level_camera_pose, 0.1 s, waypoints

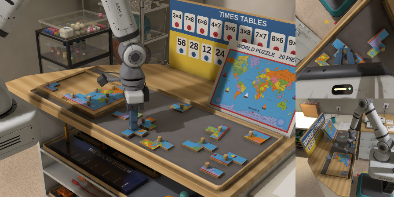R -45 633 1124, -1 100 0, -17 0 99, 11. Base. Camera 667, 0 44 90, 100 0 0
R489658531499600500483500599011 B500500500

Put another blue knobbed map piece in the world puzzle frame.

R487648534499600500483500599006
